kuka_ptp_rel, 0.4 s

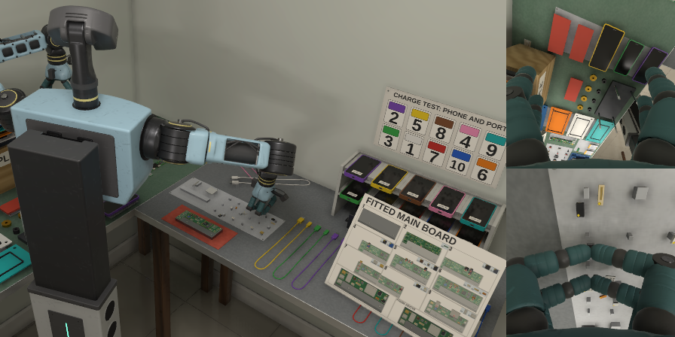R joints 67 69 -101 87 -93 54 38, 439 -401 866, 3 8 -100, -94 34 0, 0, tips 19 -7 109, 19 7 110, -19 6 109, -19 -6 109. L joints 116 73 -102 113 102 -98 130, 418 319 1177, 0 0 -100, 0 -100 0, 112, tips 19 66 131, 19 -66 131, -19 -66 131, -19 66 131. Torso joints 820. Base. Camera -1015 -670 1982, 83 18 -53, 25 -96 7

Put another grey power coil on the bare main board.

R: PTP_REL {A1 0.19, A2 2.04, A3 -0.48, A4 15.06, A5 -9.42, A6 1.74, A7 15.79}
L: PTP_REL {A1 -0.02, A2 -0.05, A3 -0.01, A4 -0.06, A5 0.00, A6 0.01, A7 -0.01}
